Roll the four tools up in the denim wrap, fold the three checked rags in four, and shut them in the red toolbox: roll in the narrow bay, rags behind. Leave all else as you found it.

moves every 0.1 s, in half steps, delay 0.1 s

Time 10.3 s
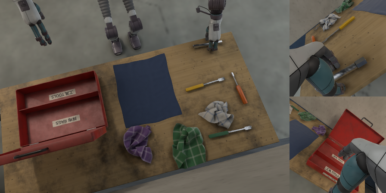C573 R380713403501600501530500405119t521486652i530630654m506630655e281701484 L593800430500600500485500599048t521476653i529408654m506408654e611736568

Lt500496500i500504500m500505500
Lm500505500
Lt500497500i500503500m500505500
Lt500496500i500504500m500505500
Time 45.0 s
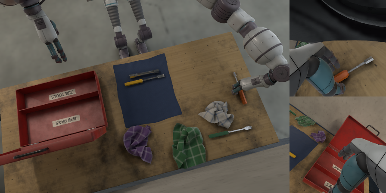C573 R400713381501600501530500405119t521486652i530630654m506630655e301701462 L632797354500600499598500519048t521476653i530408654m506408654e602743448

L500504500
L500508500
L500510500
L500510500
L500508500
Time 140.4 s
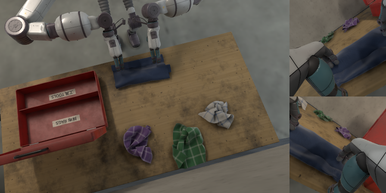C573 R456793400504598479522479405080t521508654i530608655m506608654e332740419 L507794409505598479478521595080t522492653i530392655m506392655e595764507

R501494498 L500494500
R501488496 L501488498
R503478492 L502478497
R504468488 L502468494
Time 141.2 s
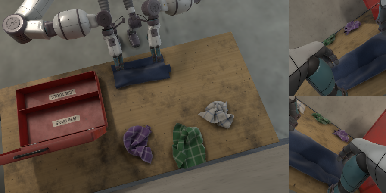C573 R456785397504598479522479405080t521508654i530608655m506608654e332735419 L508785407504598479478522595080t522492653i530392655m506392655e595760505

R506462485 L504462491501498498500
R505464486 L501462491
R505462486 L501464491e499476487
R505462486 L503464492
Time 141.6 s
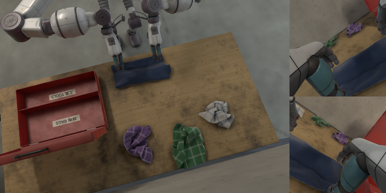C573 R457778394505598480523479405080t521508654i530608655m506608654e332732419 L508778406505598480477521595080t522492653i530392655m506392655e595757502

R502470489 L503470495
R501480491 L501480496
R501490496 L501490496
R501496498
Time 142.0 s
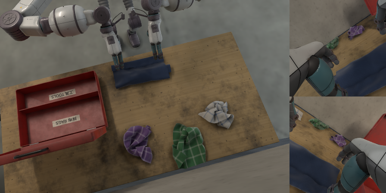C573 R458771391505598480523479405080t521508654i530608655m506608654e333728419 L509771404505598480477521595080t522492653i530392655m506392655e594754500

hold
hold
R503502495t500496500i500504500m500504500 L501502496502500501500t500503500i500497500m500497500
R505506489503500499500t500494500i500506500m500507500 L501506488502500504500t500506500i500494500m500493500
R512514479507500497500i500506500m500506500 L503514475505502506500t500506500i500494500
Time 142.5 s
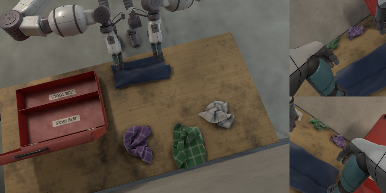C573 R458771391505598480523479405081t521507654i530609655m506609654e333728418 L509771404505598480477521595081t522493653i530391655m506391655e594754500

R516520470511500495500 L504520466507502507500
R522526462513500495500 L505526455510502510500
R525530457513500495500 L504528449511502512500e489510485
R528530456515500493500 L506530446511502512500e490510486
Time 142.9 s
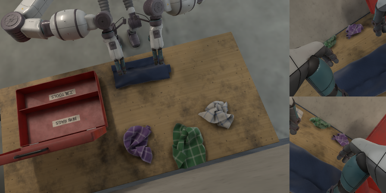C573 R462775386507599487523485404092t521502654i530615655m506615654e335731417 L509775398500599485477514596093t522498653i530386655m506385655e593756498

R528530456515500493500 L508530447509502511500e489512485
R526530459513502495500 L505532450509502511500e485514480
R524530461512502494500 L505530455509502511500
R519528469509500494500 L503530463506502509500
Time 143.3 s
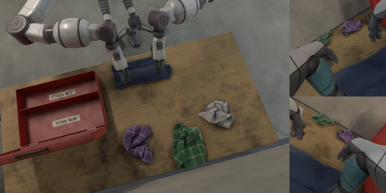C573 R468781378511599497522495403092t521502654i530615655m506615654e339734415 L510781387491599493478505597093t522499653i530386655m506385655e590758494

R510528478507500497500e507508497 L504528473504502505500
R505528489 L502528487502500504500
R503526495 L502526494
R503530499 L499530497
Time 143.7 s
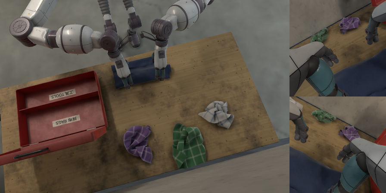C573 R471787373513599503521500402092t521502654i530615655m506615654e342736414 L510787382486599498479499598093t522499653i530386655m506385655e588760492

R501528498 L499528497
R499530497 L500528500
R498528499 L500528500
R500526500 L500526500
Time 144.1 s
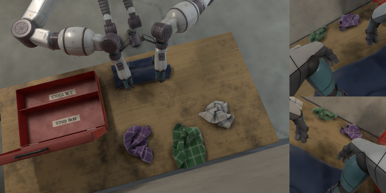C573 R471793372513599503522500402092t521502654i530615655m506615654e342739414 L511793381486599497478499598093t522499653i530386655m506385655e588764493

R501522498 L501522498
R501516498 L501514498
R500510500 L500510500
hold
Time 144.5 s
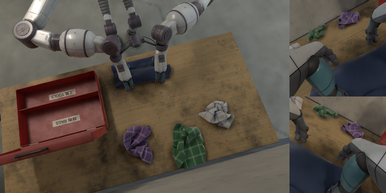C573 R471797372513599503522500402092t521502654i530615655m506615654e342742414 L511798381486599497478500598093t522499653i530386655m506385655e587766494

hold
L500500500
hold
Rm500498500 Lt500498500i500502500m500502500
R500502500t500503500i500496500m500495500 L500502500t500495500i500505500m500505500
Lt500495500
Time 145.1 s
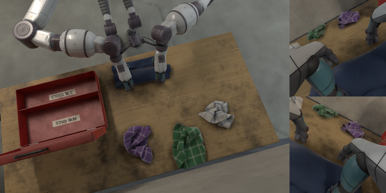C573 R471798372513599502521500402092t521502654i530615655m506614654e342742414 L511798381486599497478500598091t522498653i530386655m506386655e587766494

R500504500t500503500m500495500 L500504500t500495500i500505500m500505500
Rt500503500i500496500m500495500 Lt500495500i500505500m500505500
Rt500503500m500495500 Lt500495500i500505500m500505500
Rt500503500i500496500m500495500 Lt500495500i500505500m500505500
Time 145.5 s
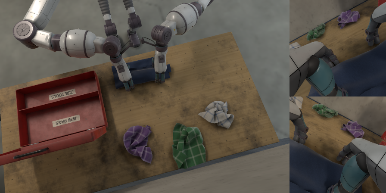C573 R471798372513599503521500402082t521505654i530609655m506607654e342742414 L511799381486599497478500598079t522492653i530393655m506393655e587767494

Rt500504500i500496500m500495500 Lt500496500i500505500m500505500
Ri500496500m500495500 Lt500496500i500505500m500505500
Rt500504500i500496500m500495500 Lt500496500i500505500m500505500
Rt500504500i500496500m500495500 Lt500496500i500505500m500505500
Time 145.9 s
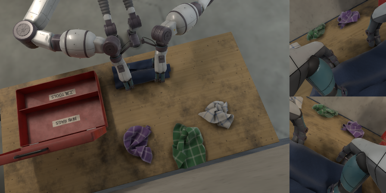C573 R471798372513599503522500402074t521509654i530605655m506601655e342742414 L511799381486599497478500598069t522487653i530399655m506397655e587766494

Rt500504500i500496500m500495500 Lt500496500i500505500m500505500
Rt500504500i500495500m500495500 Lt500496500i500505500m500505500
Rt500504500i500495500m500495500 Lt499496500i500505500m500506500
Rt500504500i500495500m500495500 L500502500t499495500i500505500
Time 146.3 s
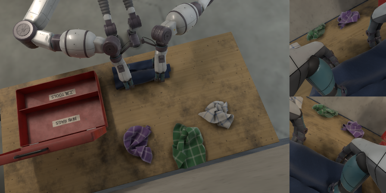C573 R471798372513599503522500402064t521512653i530599655m506595655e342742414 L511799381486599497479500598062t522485653i530405655m506400655e587766494

Rt500505500i500495500m500495500 Li500505500m500506499
Ri500495500m500495500 Lt500499500i500505500m500506499
Rt500505500i500494500m500495500 Li500505500m500506499
Rt500505500i500494500m500495500 Li500505500m500505500
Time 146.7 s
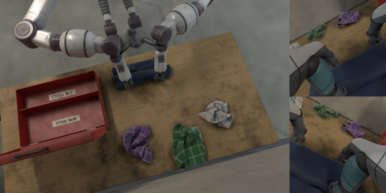C573 R471798372513599502522500402055t521516654i530593655m506590655e342742414 L510799381486599497479500598056t521485653i530410655m506406655e587766494

Rt500505500i500494500m500494500 Li500505500m500505500
Rt500506500i500494500m500494500 Lt500499500i500506500m500505500
Rt500506500i500494500m500494500 Li500506500m500506500
Rt500506499i500494499m500493499 Li500506500m500506500
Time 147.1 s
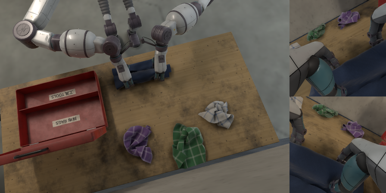C573 R471798372513599503522500402045t522520654i530586655m506585655e342742414 L511798381486599497478500598054t521486653i530414655m506410655e587766494

Rt500507499i500493499m500493499 Li500507500m500506500
Rt500506500i500494500m500493499 Li500507499m500507499
Rt500505500m500494499 Li500505499m500501499
Rt500505500i500495500m500494499 Lt501489499i500506498m500504498
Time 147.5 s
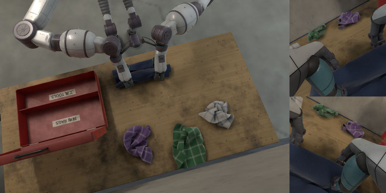C573 R471798372513599502522500402032t521526653i530580655m506578655e342742414 L511798381486599497479500598051t521488653i530419655m506413655e587766494

Rt500506500i500493500m500494500 Lt501482498i499509497m500505498
Rt500507500m500494500 Lt501478498i499513497m500507498
Rt500507500i500493500m500494500
Rt500508500i500491499m500493499 Lt502480498m500508498
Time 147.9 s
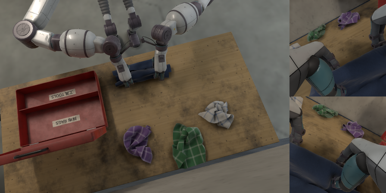C573 R471798372513599502522499402025t521530654i530576656m506574656e342742414 L510798381486599497479500598044t520484653i529425653m506414654e587766494

R501504498t500503500i500496499m500492499 Lt502480498i500508498
Rt500506499i500493498m500496498 Lm500509498
Rt501514497i500489497m500494497 Lt502480497i500508497
Rt502521495i499485495m500492496 Lm500509498
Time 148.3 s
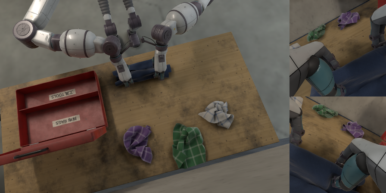C573 R471798372513599502522499402022t521530654i530573656m506571656e342742414 L510797381486599497479500598042t520483653i530427654m506415654e587766494

Rt502523494i499483494m500491496
Lt502480498i500508498
hold
hold
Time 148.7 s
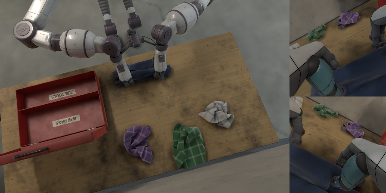C573 R471798372513599502522499402020t521531654i530573656m505571656e342742414 L510797381486599497479500598041t520482653i530427653m506415654e587766494

Lt502479497m500509498
Li499508497
L501514498
R500500500 L501512498
R501496498 L501508498
R499490497 L501502498i500508498e501494498
R501482496 L502494497e502490497
